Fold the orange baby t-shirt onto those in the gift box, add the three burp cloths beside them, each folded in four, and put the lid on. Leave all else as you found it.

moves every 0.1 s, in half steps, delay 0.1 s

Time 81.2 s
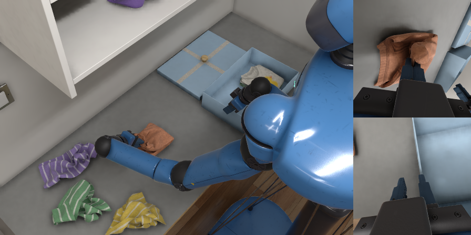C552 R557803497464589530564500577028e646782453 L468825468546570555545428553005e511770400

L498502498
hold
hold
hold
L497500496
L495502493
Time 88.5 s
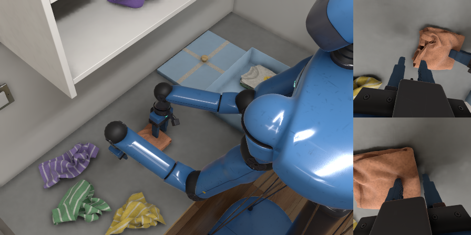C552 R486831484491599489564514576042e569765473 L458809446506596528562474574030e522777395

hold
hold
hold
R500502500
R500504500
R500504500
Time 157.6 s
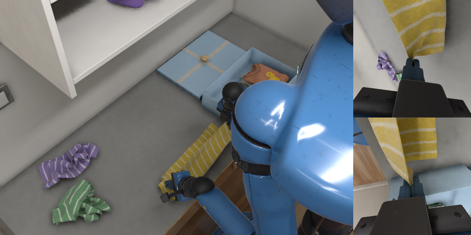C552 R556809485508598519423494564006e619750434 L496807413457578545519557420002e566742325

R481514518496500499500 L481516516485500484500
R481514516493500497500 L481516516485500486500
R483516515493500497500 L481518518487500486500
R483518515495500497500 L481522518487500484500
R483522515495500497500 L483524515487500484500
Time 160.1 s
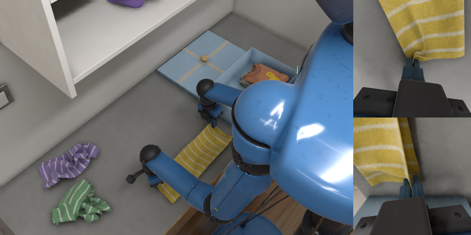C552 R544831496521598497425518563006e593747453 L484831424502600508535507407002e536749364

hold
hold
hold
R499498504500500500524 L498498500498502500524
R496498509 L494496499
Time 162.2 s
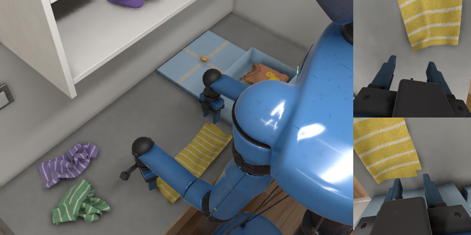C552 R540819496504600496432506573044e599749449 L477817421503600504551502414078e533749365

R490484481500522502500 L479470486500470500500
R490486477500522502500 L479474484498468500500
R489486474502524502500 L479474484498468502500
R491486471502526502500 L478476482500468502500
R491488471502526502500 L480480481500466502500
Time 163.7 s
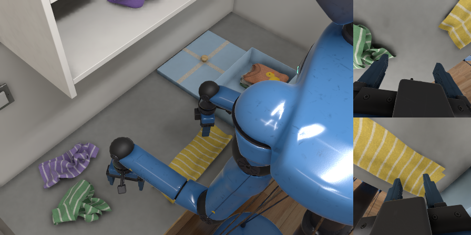C552 R532811474500600500495500600044e605750442 L460801407497600502599503487094e529749364

R489500476500522500500 L483488485498470500500
R491500475498522500500 L483490485500470500500
R491500475498524500500 L483490485500470500500
R490502477500524500500 L483488485500470498500
R490502477500522500500 L483490487500470498500
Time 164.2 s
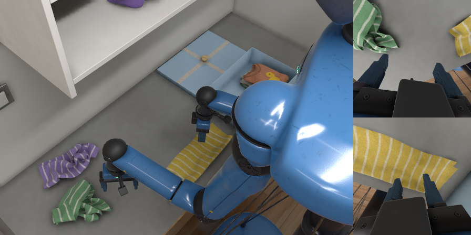C552 R529812467500600499518501598044e604750441 L455798403497600501599503516094e526748365

R489502476500524500500 L483490487500468500500
R489504476500524500500 L483490485500468500500
R490504477500524500500 L483492487500468498500
R490504477500524502500 L483492487500468498500
R490506477500524502500 L483492487500468500500
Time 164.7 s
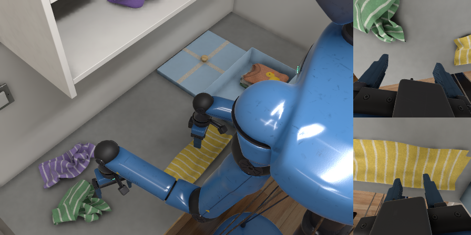C552 R526813461500600500540500592044e603750440 L450795399498600500589501546094e522747365

R492508477498522500500 L485494486500468500500
R492506479498522500500 L486496488500468498500
R490506479500522500500 L488496490500470498500
R491508483500520500500 L488496490500474498500
R494506487500516500500 L490498492500478500500
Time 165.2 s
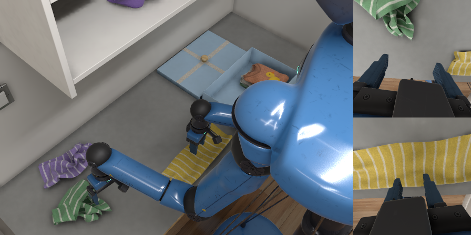C552 R524815455500600500557500582044e602750440 L447794396499600500573501568094e520746365

R496504489500512500500 L493498495500484500500
L497498496500492500500
hold
R500500500
hold
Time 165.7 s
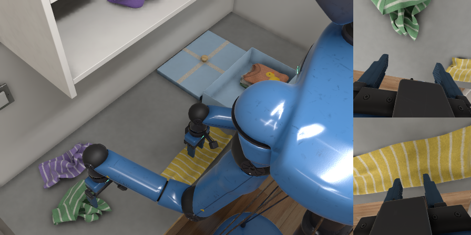C552 R523816453500600500564500577044e601749440 L445794395499600500564500577094e519746365

R500502500
R500508500
R500516500
R498526500
R498532500
R496536501
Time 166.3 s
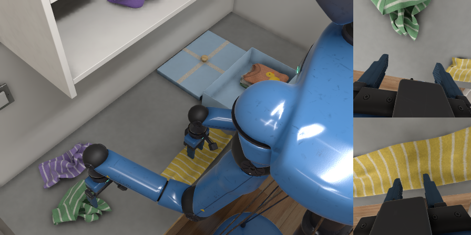C552 R522820453500600500564500577044e600749440 L445794395499600500564501576094e519746365

R496540501
R496538499
R498534498 L500500500
R498528500
R498520500
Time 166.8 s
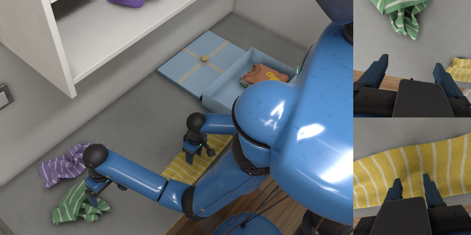C552 R521830453500600500564500577044e597749441 L445794395499600500565501576094e519746365

R500510500
hold
hold
hold
R500500500
R500504500
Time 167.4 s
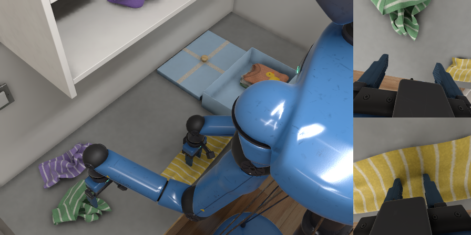C552 R521833453500600500564500577044e596749441 L445794395499600500565501576094e519746365

R500508500
R500508500
R500508500
hold
hold
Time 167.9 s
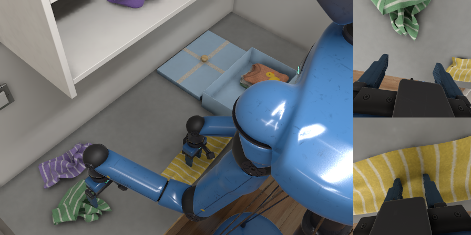C552 R521834453500600500564500577044e596748441 L445794395499600500565501576094e519746365

hold
R500508500500500500490
R500506500500500500490
R500506500500500500490
hold
R502506500500500500490
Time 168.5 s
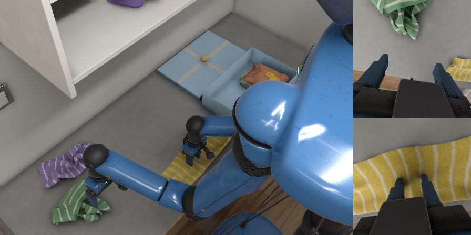C552 R521834453500600500564500577035e596749441 L445794395499600500564501576094e519746365

R502506500500500500490
R502506500500500500490
R502508500500500500490
R502508500500500498492
R502506500500500498492
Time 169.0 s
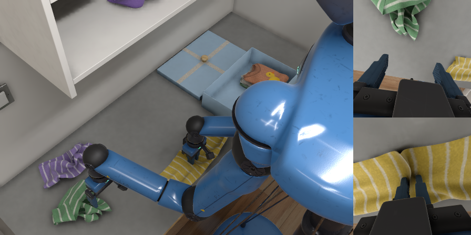C552 R521834453499600500564500577017e596749441 L445794395499600500564501576094e519746365

R502506500500500500495
R502506502500500500495
R504506501500500500495
hold
hold
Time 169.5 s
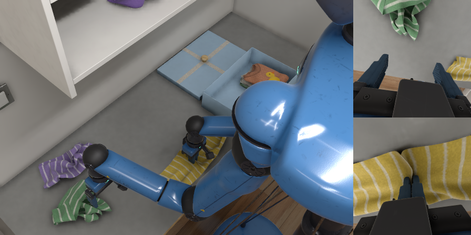C552 R521834453499600500564501577003e596749441 L445794395499600500564500576094e519746365

R504508501
hold
hold
R504506501
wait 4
R504508501
hold
hold
R504506501
hold
hold
hold
R504508501
hold
R504506501
hold
hold
hold
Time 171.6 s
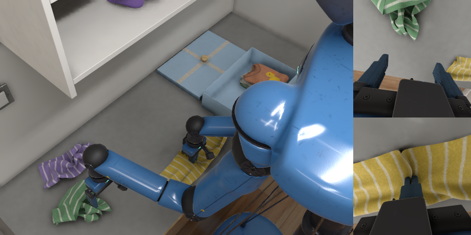C552 R521834453499600500564501577003e596749441 L445794395499600500565500576094e519746365

R504508501
hold
R504506501
hold
hold
R504508501
hold
R504506501
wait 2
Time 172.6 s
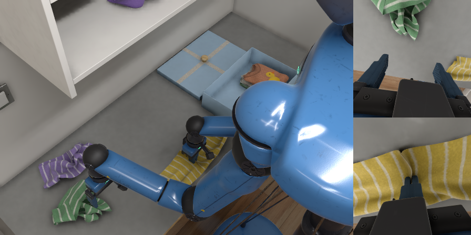C552 R521834453499600500564501577003e596749441 L445794395499600500564500576094e519746365

hold
R504508501
hold
R504506501
hold
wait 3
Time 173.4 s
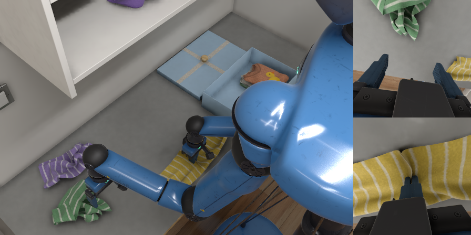C552 R521834453499600500564501577003e596749441 L445794395499600500565500576094e519746365

R502498502
R504494501
R502486502
R502478500
R502472500
R500468500
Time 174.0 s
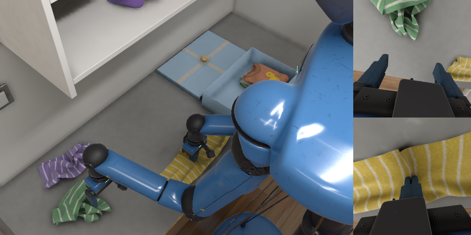C552 R521831453500600500564500577002e597749441 L445794395499600500565501576094e519746365

R500468500
R502470500500500498500
R502472500
R500474500
R500480500
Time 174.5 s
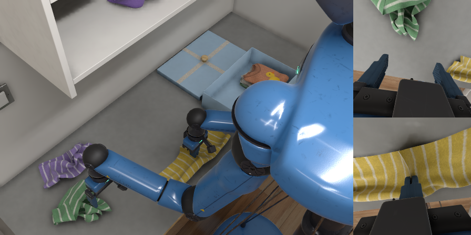C552 R522822453500600500564500577002e599749440 L445794395499600500564500576094e519746365

R500486500
R500492500
hold
hold
hold
R500504500
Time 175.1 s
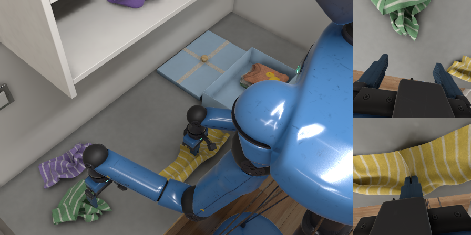C552 R522819453500600500564500577002e599749440 L445794395499600500565501576094e519746365

R502510498
R503516495
R505520495
R505524495
R505526495
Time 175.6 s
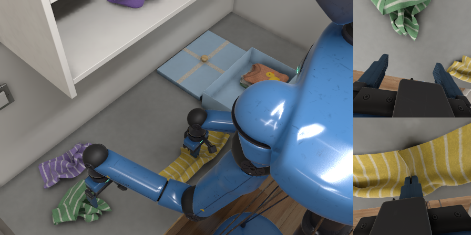C552 R522824452501600500564500577002e600749440 L445794395499600500565501576094e519746365

R505526495
R507526495
R507524495
R505522495
R504518497
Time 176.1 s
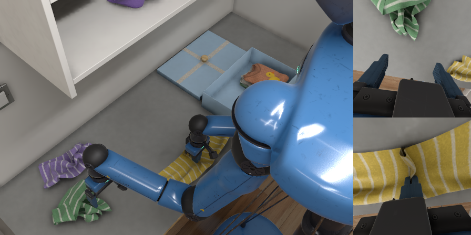C552 R524831451501600500564500577002e600749440 L445794395499600500565501576094e519746365

R502512498
R504510497500500500500
R504508499
hold
hold
R504506501500500498540
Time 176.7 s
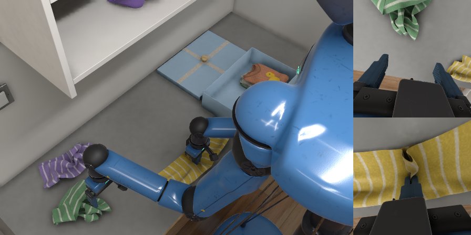C552 R524832451500600500564500577003e600749440 L445794395499600500564500576094e519746365

R504504501500500498540
R502502500500500500540
R500500500500500500540
R500498500500500500528
hold
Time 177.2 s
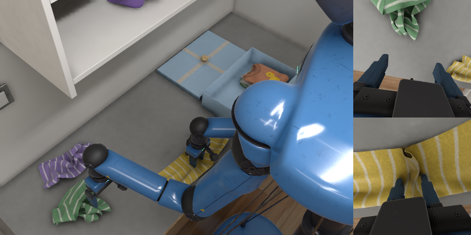C552 R524832451500600500564500577042e600749440 L445794395499600500565500576094e519746365

hold
hold
R500502500
R500504500
hold
hold
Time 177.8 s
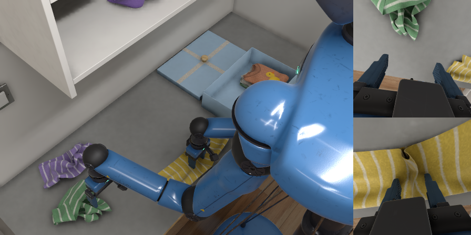C552 R524832451500600500564500577050e600749440 L445794395499600500565501576094e519746365

hold
R502492500
R502484498500500502500
R502476498503500504500
R504470497
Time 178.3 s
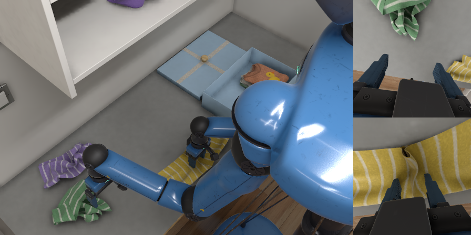C552 R524830451499600501564500577050e601749440 L445794395499600500565500576094e519746365

R504468497502500502500
R504470497503500504500
R504476497503500504500
R502482498
R500490498
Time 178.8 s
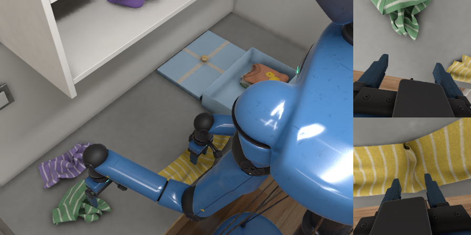C552 R525822450496600503564500577050e606750439 L445794395499600500564500576094e519746365

R500496500
hold
hold
R503498506500494500476 L507502507500506500460
R504494511500488500500 L517506513500514500460
R505490517500482498500 L524508522500522500460
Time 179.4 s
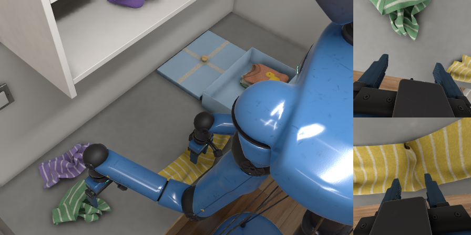C552 R526821451496600503562500579050e606750439 L446794396499600500567500574094e520746365

R508490523500478498500 L529510527500528500500
R509490527500474498500 L532514529500532500460
R509490529500470498500 L534516532500534498460
R507490529500470498500 L534516532502534498472
R507492529500470498500 L534516530502534500500
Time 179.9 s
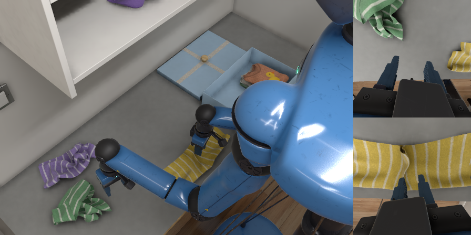C552 R528818457497600501541500591026e607750439 L455798404500600500585500552039e525748366

R507492527500470498500 L534516530500532500500
R507492527500470498500 L534516530500532500500
R507494527500470498500 L532516529500532500500
R507496527500470498500 L529518527500530500500
R505498528500470498500 L529518527502530500500
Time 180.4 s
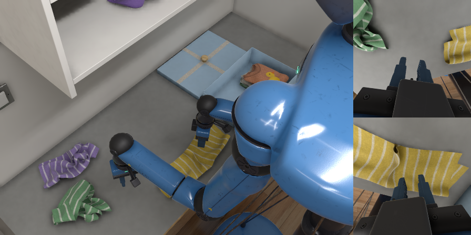C552 R530817465499600500513500599026e606750440 L463803412500600500597500524026e529748366

R505498528502470498500 L529518527502528500500
R505498528502472498500 L529518525500528500500
R507498525500472500500 L529518523500526500500
R507498525500472500500 L527518524500526500500
R505500526500472500500 L526518522500526500500
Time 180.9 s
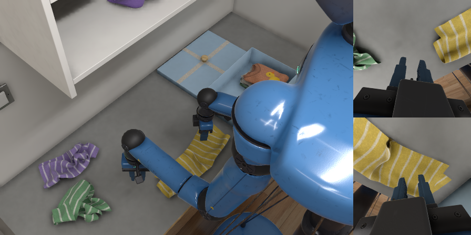C552 R531816473499600500485500599026e605750442 L471808419500600500600500497026e531749366

R503502526500472500500 L526520522502524500500
R504504524500470500500 L524520522502522500500
R502504524502470500500 L524520520500524500500
R502506524502470500500 L524520520500524500500
R502510524500470500500 L524520518500522500500
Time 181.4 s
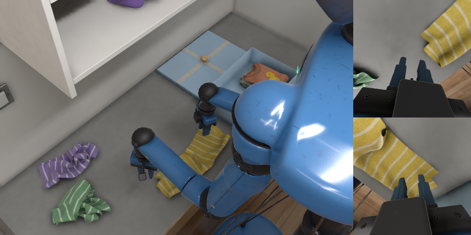C552 R532817480500600500458500591026e603750443 L478814425500600500596500474026e533749367

R502512524500470500500 L522520518500522500500
R502512524500470500500 L522520518500524500500
R502514522500468500500 L522522518502522500500
R502516522500468500500 L521522516502522500500
R502516522502468500500 L519522515500522500500
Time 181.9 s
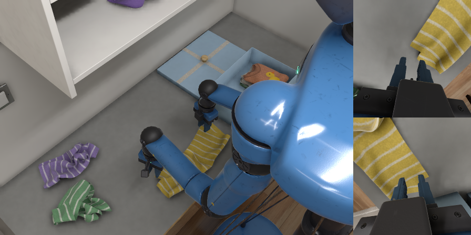C552 R532820486500600500435500576026e601749445 L484819430500600500589500455026e533749368

R500516520502470500500 L517520513500520500500
R499514518500472500500 L514518512500516500500
R501512514500478500500 L514514508500512498500
R501510508500484500500 L509510506500510500500
R501504504500492500500 L505506503
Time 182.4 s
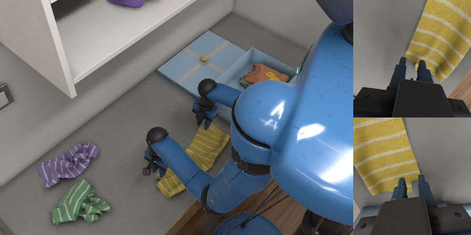C552 R533825491500600500417500555026e598748448 L488825433500600500580499440026e533748370

hold
hold
hold
R500504500500498500500 L500504498500502500500
R500510502500496500500 L500510498500506500500
R500516502500496500500 L502516500500508500500
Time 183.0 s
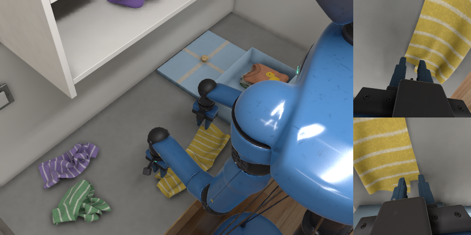C552 R533826491500600500415500552026e597748448 L489826433500600500578500438026e533748370

R502520502500496500500 L502520500502510500500
R502520502500494500500 L502520500502510500500
R500518500500494500500 L502520498500510500500
R500516500500494500500 L500516500500508500500
R500512500 L500512500500506500500
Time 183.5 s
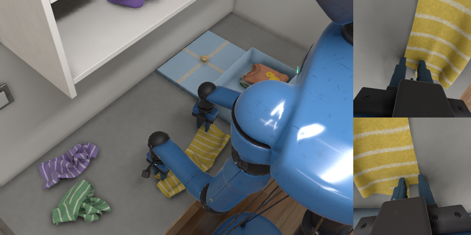C552 R533831492500600500413500549026e596748449 L489831433500600500573500431026e533748371

R502506500 L500506500500504500500
hold
hold
R500500500
R500502500 L500502500
R500504500
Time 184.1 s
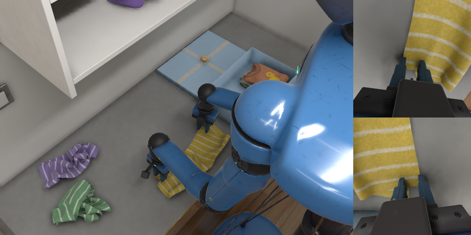C552 R533833492500600500412500547026e596748450 L489833433500600500571500429026e532748371

R500506500 L500502500
R500506500 L500502500
L500502500
L500502500
hold
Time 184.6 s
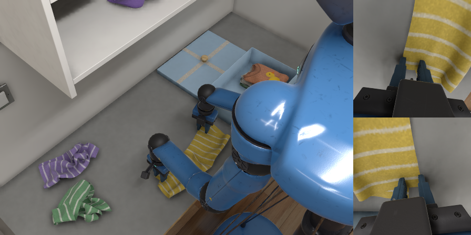C552 R533833492500600500412500547026e595748450 L489833433500600500571500429026e532748372

hold
R500504500500500500490 L500502500500500500490
R500504500500500500490 L500502500500500500490
R500504500500500500490 L500502500500500500490
R500504500500500502490 L500504500500500500491
R498504502500500502492 L500504502500500500492
